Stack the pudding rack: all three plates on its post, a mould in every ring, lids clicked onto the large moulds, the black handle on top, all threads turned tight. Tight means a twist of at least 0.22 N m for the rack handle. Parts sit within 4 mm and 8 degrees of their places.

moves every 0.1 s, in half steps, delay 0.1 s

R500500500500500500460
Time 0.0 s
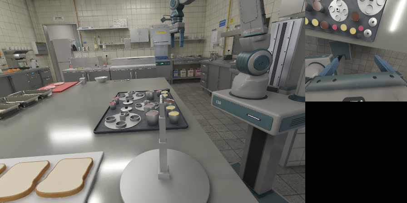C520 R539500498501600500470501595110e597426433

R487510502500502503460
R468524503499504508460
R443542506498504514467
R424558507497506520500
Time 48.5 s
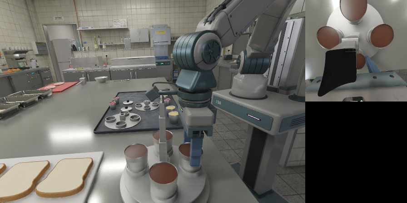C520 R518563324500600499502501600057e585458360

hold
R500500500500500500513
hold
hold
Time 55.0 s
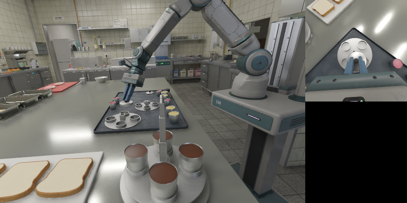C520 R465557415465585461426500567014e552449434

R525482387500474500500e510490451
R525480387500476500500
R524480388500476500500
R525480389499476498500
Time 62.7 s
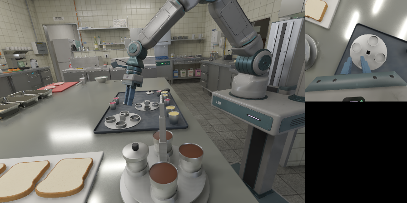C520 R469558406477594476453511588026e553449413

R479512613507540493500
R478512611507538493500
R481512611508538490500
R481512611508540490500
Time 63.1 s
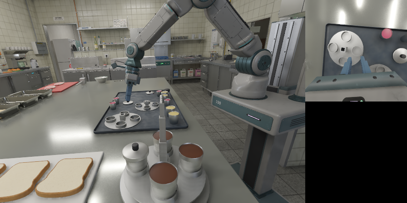C520 R465560430478596486481509598026e548453417

R481512611507540493500e464538511
R481512611507540493500
R483514608506542491500
R484520599506540491500
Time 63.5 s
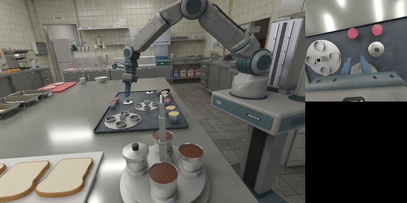C520 R461563456483599498514504599026e538464421

R487530578505528494500
R490536551503516498500
R496526525
hold
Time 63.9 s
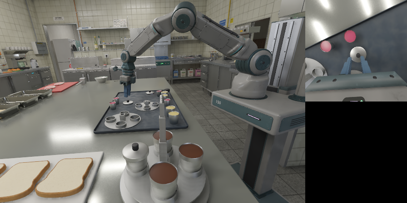C520 R459569471487599504532500595026e533472426

R501498502
R500498500
R500500500500500500506
hold
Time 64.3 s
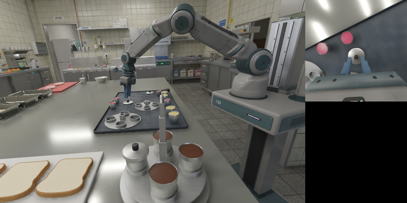C520 R459570471487599504532500595029e533472426

R500502500
R500514500
R498526501
R498530501
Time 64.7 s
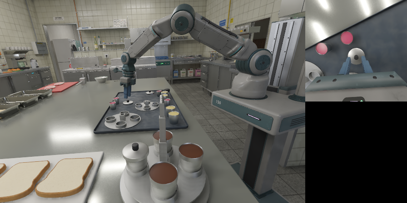C520 R459571471487599504532500595032e533473426

R500526500
R500522500
R500516500
hold
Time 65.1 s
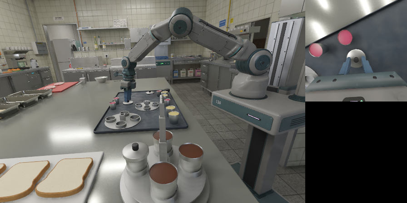C520 R458577471487599504532500595032e531476427

hold
hold
R500500500500500500468
hold
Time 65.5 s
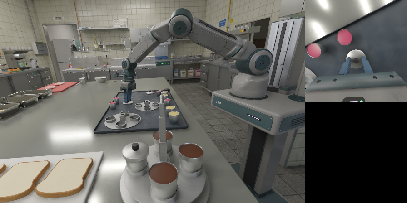C520 R458577471487599504532500595032e531476427

hold
hold
R501488494
R504464485
R507450461500502500500
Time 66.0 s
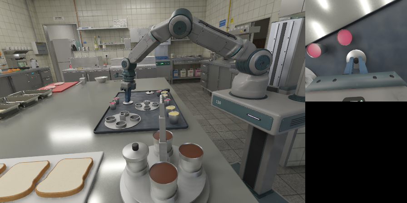C520 R458576471487599504532501595014e532474426

R511450429500506500500e525464441
R512460403500508500500
R513468390500508500500
R515474389499510498500
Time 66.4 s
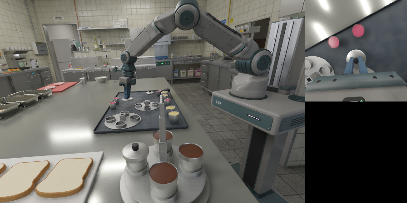C520 R460567458487599504535501594014e536468416

R515476389499510498500
R514476388500508500500
R514476388500508500500
R514476388500508500500
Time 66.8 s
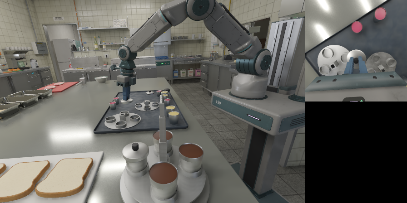C520 R463562434487599505541501591014e543462402

R514478388499510498500e536494433
R516476388499510498500
R515476386500508500500
R515476389500508500500
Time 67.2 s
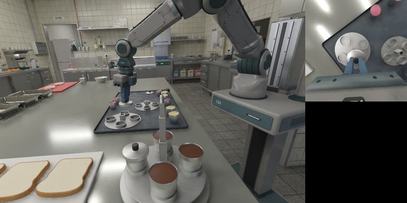C520 R466556408488599506548501588014e553460386

R515478389500508500500
R515478389500508500500
R515476386499508498500
R514476388499510498500e527518452
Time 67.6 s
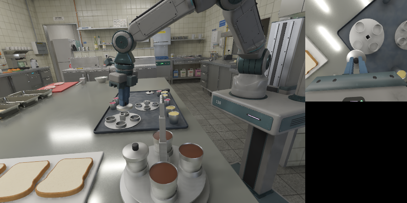C520 R469551384488599507553500584014e559461376

R515476389500510500500
R515476389500508500500
R515476389500508500500
R515476389497508500500
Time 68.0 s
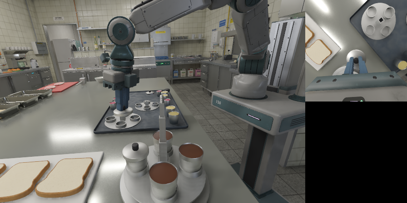C520 R472546361489599508559500581014e563466367

R515478386498508501500
R516476388500508500500
R518478390500508500500
R524478392499510498500
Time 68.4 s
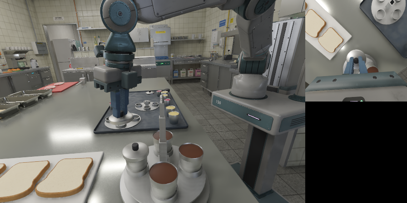C520 R475542340489599509563500577014e564471362

R539480396497510500500e506538471
R560486409498510501500
R582492425500510500500
R588504448500508500500
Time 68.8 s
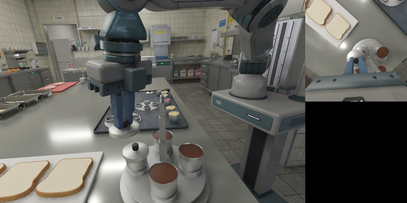C520 R485538317490599509570501572014e569477354

R576524466500508500500
R555542478
R532556487
R515546494
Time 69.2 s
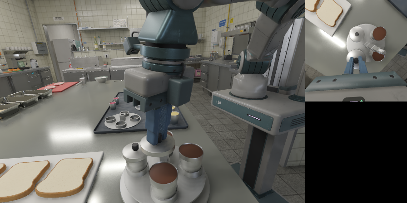C520 R498542310490599510573501569014e579475350

R504524499
hold
hold
hold
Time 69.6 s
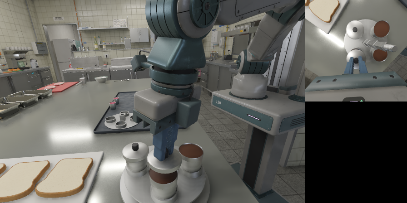C520 R500549309490599510573500569014e580476349

R498516501504500499500
R497530500510500498500
R496534498512500499500
R497524500507500500500
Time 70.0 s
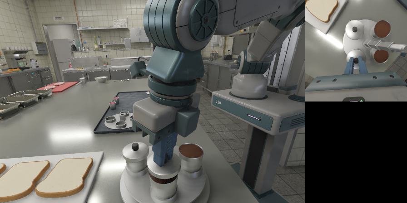C520 R500553309491599515573496568014e579479348

R500514503
R501508504
R500508503493500500500
R501508502487500502500
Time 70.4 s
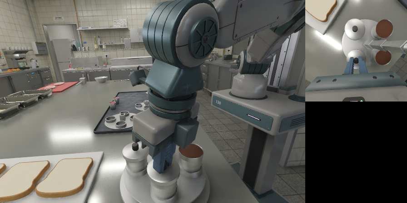C520 R500556309491598515573496568014e578481347

R500514500488500501500
R500522500
R499524498
R500528500
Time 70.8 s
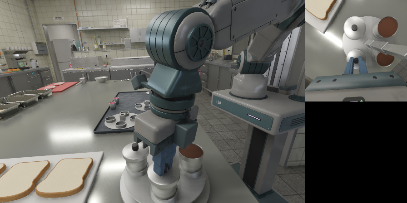C520 R500558309490599510573500569014e579480347

R500528500
hold
hold
R500506503
R500486503e507496500
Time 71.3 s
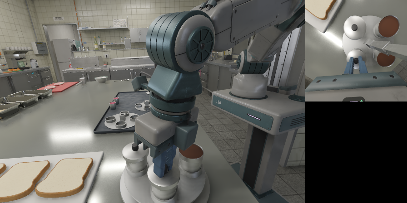C520 R500558309490599510573501569014e579480348

R500470503
R501462502
R500474500
R500490500
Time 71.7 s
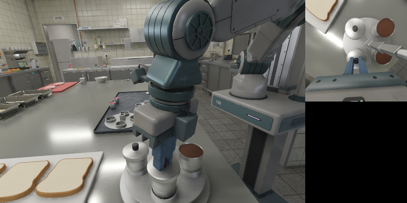C520 R500553309491599510573500569014e580478348

R500496500
hold
hold
hold
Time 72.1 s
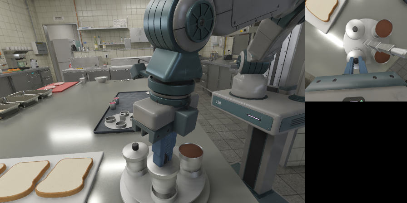C520 R500552309491599510573500569014e580478348

R500508500
R498518501
R498522501
R500520500
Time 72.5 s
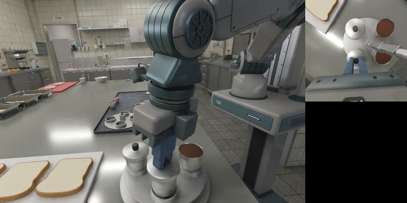C520 R499555309491599510573500569014e579479348

R501514502
R500510500
R500504500
hold
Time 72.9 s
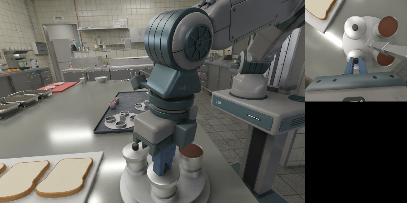C520 R500558309491599510573500569014e579480347

hold
R500502500500500500512
hold
hold
hold
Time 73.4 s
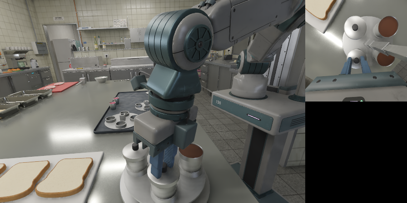C520 R500558309491599510573500569026e579480347

R501496502
R501474502
R501448502
R505426507
R515420514
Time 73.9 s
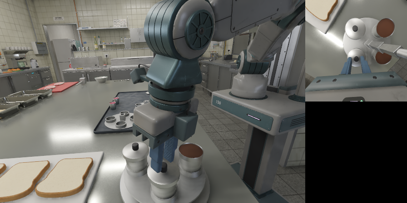C520 R500551310491599510573500569026e580476349

R536430533500496500500
R555450557501494502500
R569474574501492502500e585420531
R575492582501492502500
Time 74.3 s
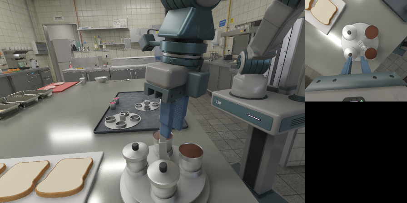C520 R508538318490599509571501571026e593460355

R567502592503492500500
R555506598504492502500
R536510607504492502500
R524512610501492502500
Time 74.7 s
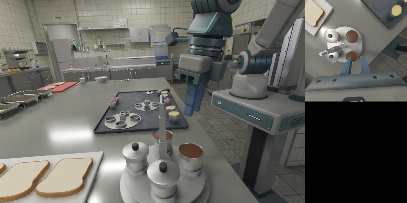C520 R520538334488599510567501575026e603449363

R508514612501492502500
R499516613503492500500
R494516612503492500500e492474545
R492516613501492502500
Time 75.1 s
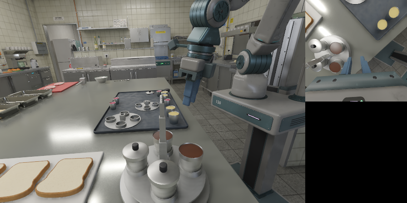C520 R524541358486599510562501579026e605440375

R493516615502494503500
R493516615502494503500
R494516612501492502500
R492514613503492500500
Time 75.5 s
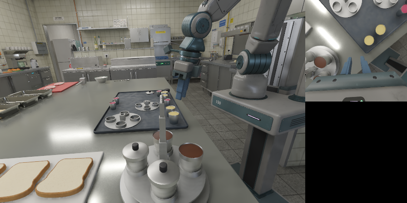C520 R522545384484598509557501582026e601433388

R492514613504492502500
R494516612502492503500
R494516612501492502500
R492516613501492502500
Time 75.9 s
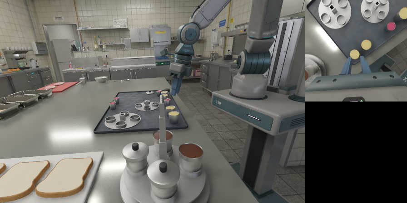C520 R521548408482598509551501586026e595431399

R494516612502494503500
R495516614502494503500
R495516614503492500500
R492516613503492500500
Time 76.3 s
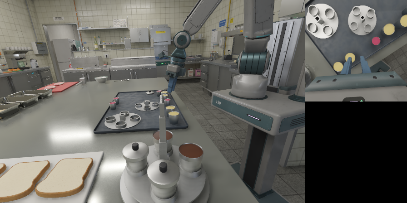C520 R520552432480598509547502588026e588430409

R492516613501492502500
R495516614502492503500
R496516616502492503500e456512553
R495516614503492500500
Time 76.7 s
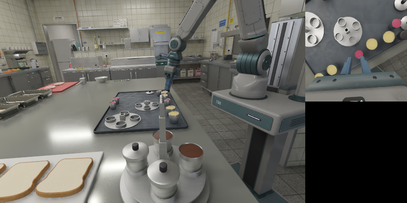C520 R519555452479597508542501591026e581431418

R494516612503492500500
R495516614501492502500
R495516614502492503500
R495514614502492503500
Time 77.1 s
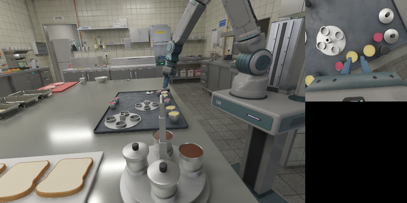C520 R518558476477597508536501593026e572435430

R494514612501492502500
R495516611501492502500
R494520609501492502500
R494522602502492503500
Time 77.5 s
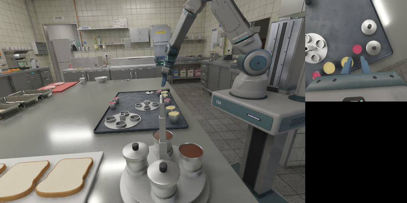C520 R516562499475597507531501595026e566441446

R495530579
R498536553501498502500e478534542
R498526526
R499510508
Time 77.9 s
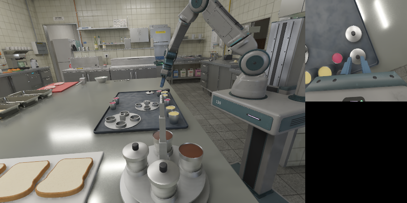C520 R516569517474596507527501596026e560450459

hold
hold
hold
hold
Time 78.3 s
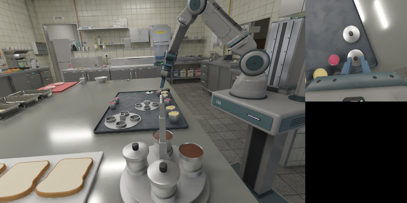C520 R515569518474596507527500596026e560450459

R500500497
hold
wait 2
R500500500500500500506
hold
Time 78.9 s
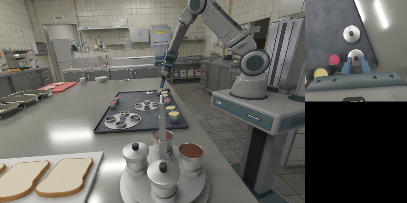C520 R516569517474596507527500596026e560450459

hold
hold
R499508498
R496520498
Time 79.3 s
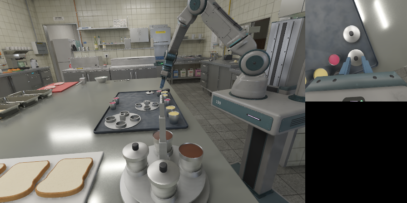C520 R515570517474596507527500596032e560450459

R496528498
R500530500
R503526500
R500518500
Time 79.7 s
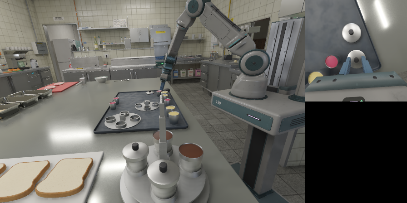C520 R515576517474596507527501596032e559453462

R500510500
R500504500
hold
hold
R500500500500500500468
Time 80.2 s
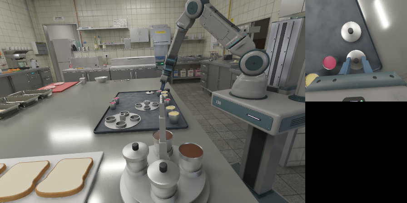C520 R515577517474596507527500596032e558453463

hold
hold
hold
R500486500
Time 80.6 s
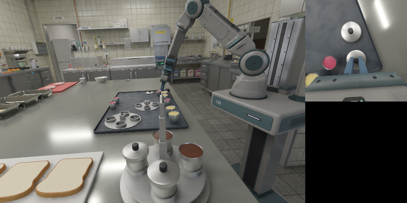C520 R515577517474596507527500596014e558453463

R500462500
R502438499
R500420497
R500414493
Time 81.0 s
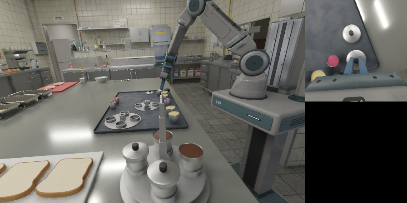C520 R515568517474596507527500596014e562448458

R499414481
R502426457
R503448427500498500500
R501470404
